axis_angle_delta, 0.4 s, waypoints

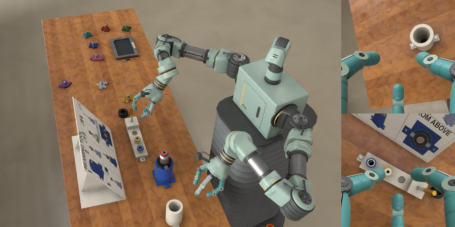R 522 -246 216, 54 -2 -84, -12 -99 -5, 41, tips 0 -29 147, 25 14 146, -25 14 147. L 492 253 250, 60 5 -80, 1 -100 -6, 58, tips 0 37 147, 32 -19 147, -32 -18 147. Base. Camera 1002 939 1510, -33 -62 -71, -90 44 3

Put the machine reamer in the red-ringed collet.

right position: 0.5 -10.2 -3.8; rotation: 0.11 0.96 -0.26 28.9; gripper: 4.2; thumb: 0.0 0.0 0.0; index: 0.1 -0.1 0.0; middle: 0.0 0.0 0.0
left position: 0.0 0.0 0.0; rotation: -0.93 0.06 0.37 0.1; thumb: 0.0 0.0 0.0; index: 0.1 0.0 0.0; middle: 0.0 -0.1 0.0
base: 0.0 0.0 0.0
